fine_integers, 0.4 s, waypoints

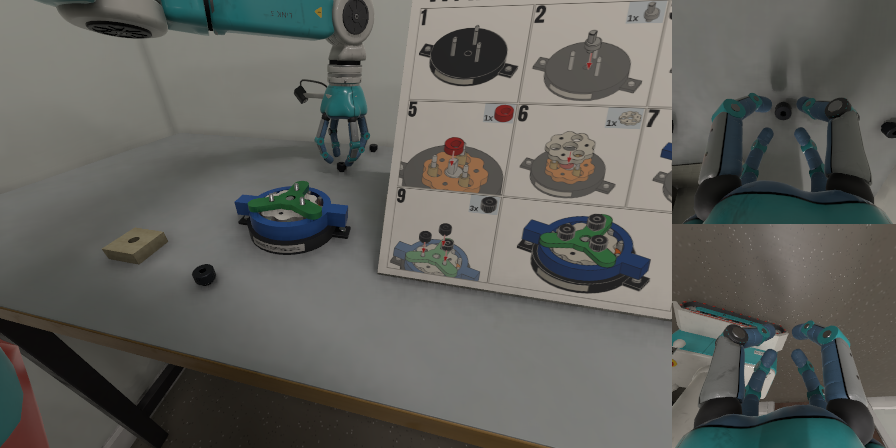R -155 -412 451, -2 0 -100, -89 45 1, 30, tips 0 -22 123, 21 0 123, 0 22 123, -21 0 123. L 561 315 853, -1 1 -100, 53 85 0, 41, tips 0 28 123, 27 0 123, 0 -27 123, -27 0 123. Base. Head 34 34. Camera 150 50 1020, 68 47 -57, 56 -83 0
-15455,-41173,45097,16462,-26606,-122,3004,0,-2192,12327,2105,0,12287,0,2151,12304,-2107,0,12286,56110,31478,85326,-8605,-30136,-58,4147,0,2755,12327,2679,0,12297,0,-2732,12330,-2710,0,12328,0,0,0,5996,6007

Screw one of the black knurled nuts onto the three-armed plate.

-15451,-41170,45098,16458,-26600,-130,3008,0,-2199,12326,2141,0,12332,0,2145,12366,-2143,0,12331,56021,31611,83846,-8605,-30137,-57,4166,0,2770,12339,2759,0,12374,0,-2740,12348,-2757,0,12362,-2,0,0,5985,6007
